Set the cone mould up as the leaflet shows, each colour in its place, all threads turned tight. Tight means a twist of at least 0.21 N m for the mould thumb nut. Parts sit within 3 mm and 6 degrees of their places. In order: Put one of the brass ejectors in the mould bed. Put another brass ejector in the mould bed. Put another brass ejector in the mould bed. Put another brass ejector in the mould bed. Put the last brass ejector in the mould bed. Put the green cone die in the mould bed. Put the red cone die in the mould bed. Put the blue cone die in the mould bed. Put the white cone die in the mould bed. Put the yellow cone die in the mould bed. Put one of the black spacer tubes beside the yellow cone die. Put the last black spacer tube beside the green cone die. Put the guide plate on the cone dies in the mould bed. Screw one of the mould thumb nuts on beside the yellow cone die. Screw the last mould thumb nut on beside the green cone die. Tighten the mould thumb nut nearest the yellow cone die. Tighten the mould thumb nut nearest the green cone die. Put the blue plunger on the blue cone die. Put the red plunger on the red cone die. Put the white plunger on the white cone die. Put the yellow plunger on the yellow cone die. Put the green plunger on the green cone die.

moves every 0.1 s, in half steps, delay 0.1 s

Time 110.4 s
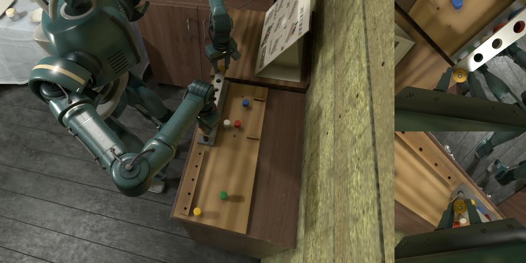C560 R495701369500600500435500576028e455640305 L512702438500600501411500453038e497635511

R500500500500614500500 L500502500500386500500
R500500500500614500500 L500500500500386500500
R500500500502614500500 L500500500500386500500
R500500500502612500500 L500500502500386500500e500496500
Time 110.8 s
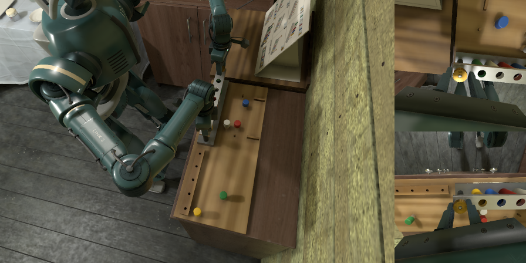C560 R495701369500600500512500599028e455642305 L512702438500600501475501403038e497636510

R500500500500612500500 L500500502500386500500
R500500500500614500500 L500500500500386500500
R500500500500614500500 L500500500500386500500
R500500500500614500500 L500500500500388500500
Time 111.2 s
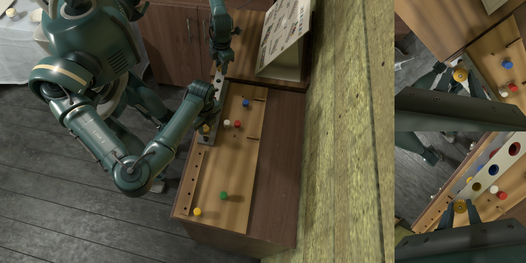C560 R495701369500600500587500549028e454645305 L512702438499600501563501423038e497637511

R500500500500614500500 L500500500500386498500
R500500500500614500500 L500500500500386498500e500498500
R500500500500612500500e498504498 L500500500500386500500
R500500500502612498500 L500500498500386500500
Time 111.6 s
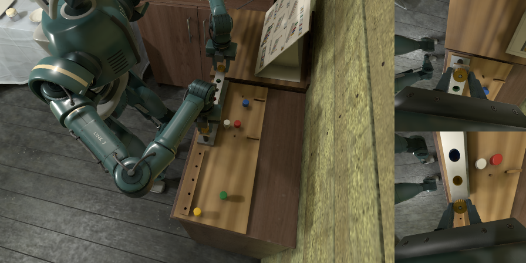C560 R495701369500600500595500469028e454647306 L512702438500600501600500494038e496637511

R500500500500614498500 L500500498500384500500
R500500500500614500500 L500500500500388500500
R500500500500614500500 L500500502500388500500
R500500500500614500500 L500500500500386500500
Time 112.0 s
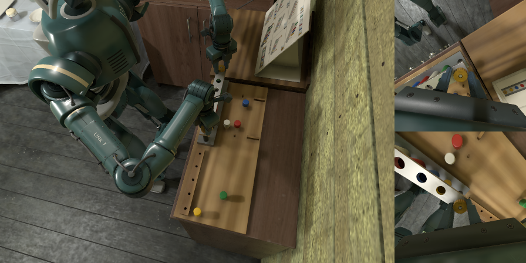C560 R495701369500600500541500409028e454649306 L512702438499600501571500570038e496638511

R500500500502612500500 L500500500500386500500
R500500500502612500500e498504500 L500500500500386500500e502500500
R500500500500614500500 L500500500500386498500
R500500500502614500500 L500500498500386498500
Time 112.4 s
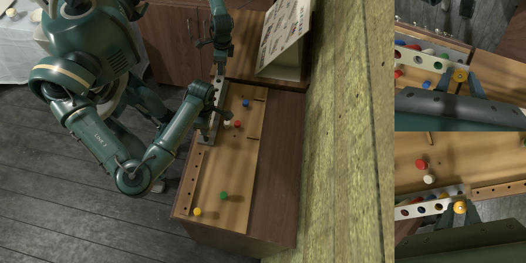C560 R495702369500600500471500404028e454651306 L512702438499600500506500600038e496639511

R500500500502614500500 L498500500500386500500
R500500500500614500500 L500500500500386502500
R500500500500614500500 L500500500500386500500e500502500
R500500500500614500500 L500500500500386500500
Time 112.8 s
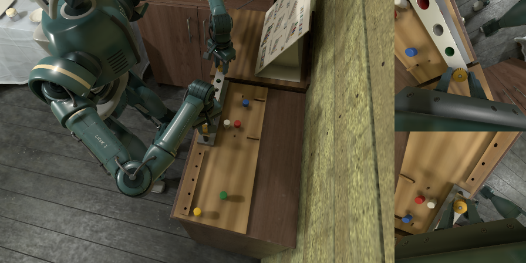C560 R495702369500600500410500457028e453653306 L512702438499600500430499572038e496640511

R500498500500606500500 L500500500500392500500
R500498500500566500500 L500500500500432500500
R500498500500526500500 L500500500500474500500
hold
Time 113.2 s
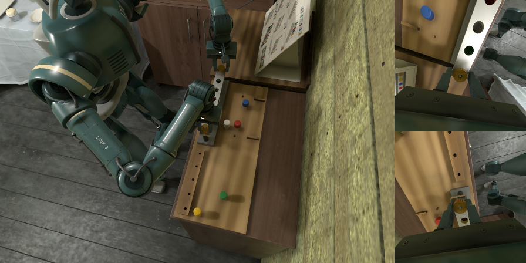C560 R495702369500600500403500525028e453656307 L512702438500600500400500509038e496641511

R500498500500500500510 L500500500500500500462
hold
hold
hold
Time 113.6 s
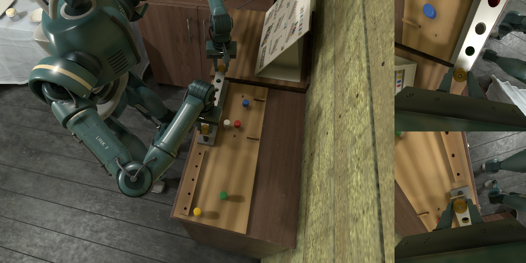C560 R495701369500600500404500527038e453656307 L512702438500600500400500507029e496641511

hold
hold
R500502500500454500500 L500500500500546500500
R500500500500408500500 L500500500500594500500e502490498
R500500500500388500500 L500500500500614500500
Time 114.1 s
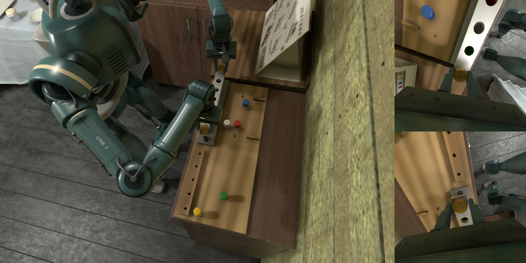C560 R495701369500600500401500516038e453656307 L512702438500600500402500519028e496641511

R500500500500386500500 L500500500500614500500
R500500500500388500500 L500500500500612500500
R500500500500388500500e501482496 L500500500502614500500
R500500500500388500500 L500500500502614500500
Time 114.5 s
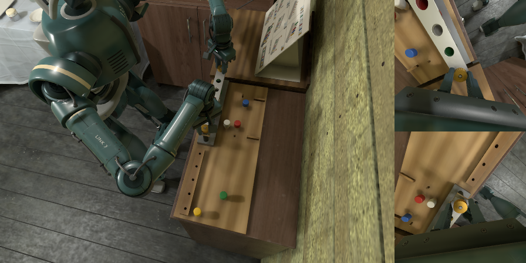C560 R495701369500600500429500430038e453652306 L512702438500600500457500590028e496640511

R500500498500388500500 L500500500500614500500
R500500500500388500500 L500500500500614500500e500492502
R500500500500386500500 L500500500500614500500
R500500500500386500500 L500500500500614500500
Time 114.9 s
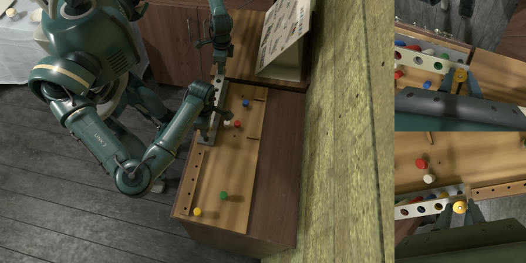C560 R495701369500600500492500400038e454650306 L512702438500600500528500596028e496639511

R500500500500386500500 L500500500500614500500
R500500500500388500500 L500500500500614500500
R500500500500386500500e502484498 L500500500500614500500e500490498
R500500500500388500500 L500500500500612500500
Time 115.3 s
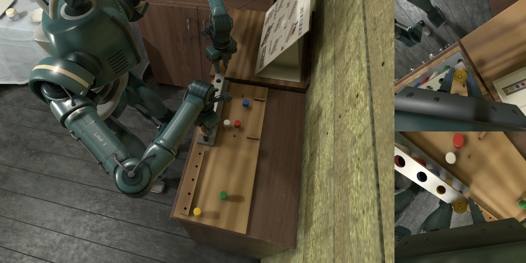C560 R495701369500600500576500434038e454647305 L512702438500600500594500534028e496638511

R500500500500386500500 L500500500500616500500
R500500500500388500500 L500500500502614500500
R500500500500388500500 L500500500502614500500
R500500500500386500500 L500498500500614500500
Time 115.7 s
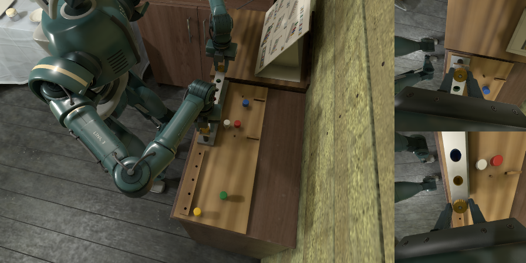C560 R495701369500600500600500501038e454646305 L512702438500600501593501462028e496637511

R500500500500388500500 L500498500500614502500e500490502
R500500500500388500500 L500498500500614502500
R500500500500386500500 L500498500500614500500
R500500500500386500500 L500498500500614500500
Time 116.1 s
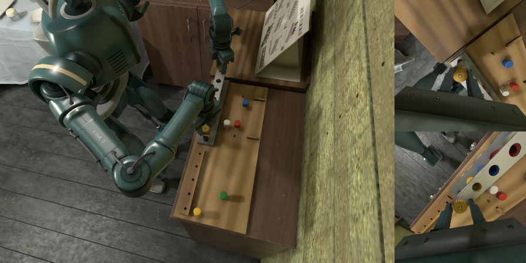C560 R495701369500600500558500581038e455644305 L512702438499600500524501403028e496636511

R500500500500388500500 L500498500500614500500
R500500500500388498500 L500498500500614500500e502490498
R500500500500386498500e502484500 L500498500500614500500
R500498498498386500500 L500498500500614500500
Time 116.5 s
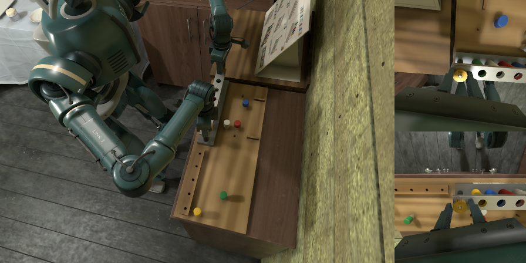C560 R495702369501600501479499598038e455642305 L512702438499600501444500417028e497635510

R500498500498396500500 L500498500500604500500
R498500500500434500500 L500498500500566500500
R500500500500474500500 L500498500500526500500
hold
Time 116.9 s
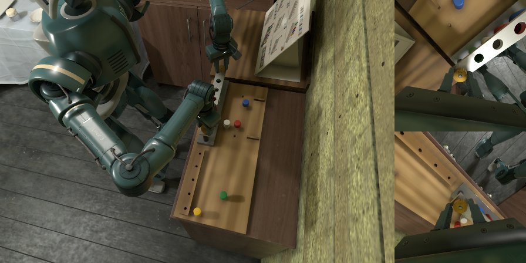C560 R495701369500600500427500569038e455640305 L512702438499600500407500464028e497635510

R500500500500500500462 L500498500500500500510
hold
hold
hold
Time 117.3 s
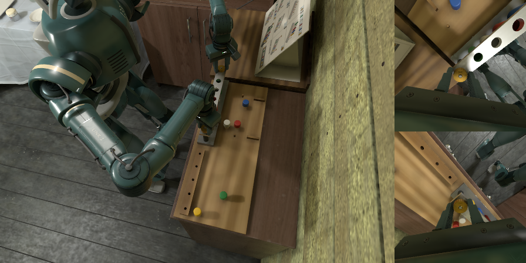C560 R495701369500600500427500568029e455640305 L512702438500600500407500465038e497635510

hold
hold
R500500500500546500500 L500500500500454500500
R500500500500594500500 L500500500500408500500
R500500500500612500500 L500500500500388500500
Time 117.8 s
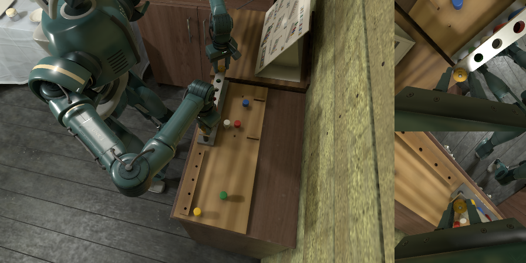C560 R495701369500600500435500576028e455641305 L512702438499600500412500453038e497635510

R500500500500612500500 L500500500500386500500
R500500500500612500500 L500500500500386500500e500496502
R500500500502612500500 L500500500500388500500
R500500500502614500500e498506500 L500500500500386500500
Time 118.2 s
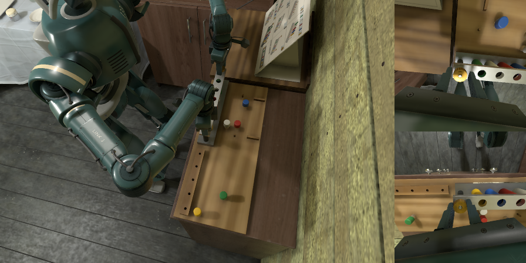C560 R495701369500600500512500599028e455643305 L512702438499600501475500403038e497636511

R500500500500612500500 L498500500500388500500
R500500500502614500500 L500500500500386500500
R500500500502614500500 L500500500500386500500
R500500500500612500500 L500500500500386500500
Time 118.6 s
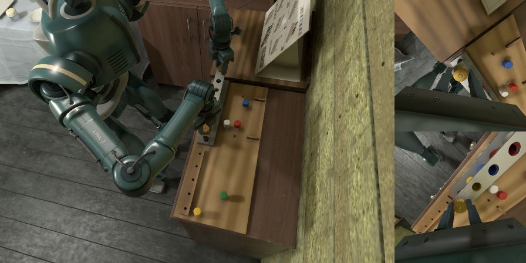C560 R495701369500600500582500557028e454644305 L512702438499600501555501416038e497636511

R500500500500614500500 L500500500500386500500
R500500498500614500500e498504498 L500500500500386500500
R500500498500614500500 L500500500500384500500
R500500498500614500500 L498500500500386500500e500498500
